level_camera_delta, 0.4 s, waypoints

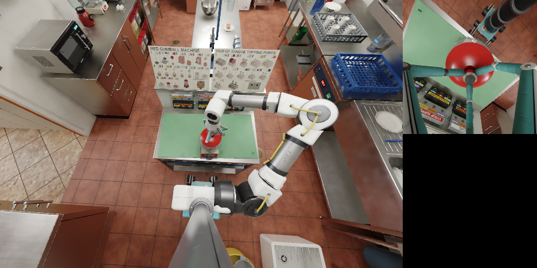R 62 799 339, 1 100 0, -100 1 -9, 27, tips 0 -19 166, 18 10 167, -18 9 167. Base. Camera 2026, 0 92 40, 100 0 0

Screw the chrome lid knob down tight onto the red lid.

R499500500500384500506t500497500i502501500m497502500 B500500500
